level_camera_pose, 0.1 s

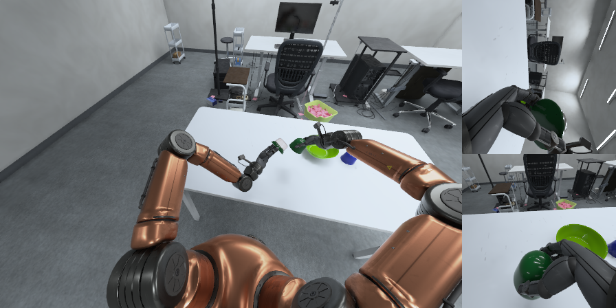R 330 547 514, -69 69 20, 56 34 76, 58, tips 13 5 105, 18 74 106, 3 77 105, -11 74 102. L 198 505 459, 73 -65 23, -23 -54 -81, 65, tips 13 8 104, 17 -69 105, 3 -70 105, -11 -68 102. Camera 708, 0 77 64, 100 0 0
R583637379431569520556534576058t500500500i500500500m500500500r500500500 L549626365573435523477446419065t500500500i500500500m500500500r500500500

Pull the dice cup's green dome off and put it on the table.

R584646380442578524559520578043t502553480i499468494m501481497r502492499 L549626365572435523477446419050t500473503i499512498m501508499r501504499
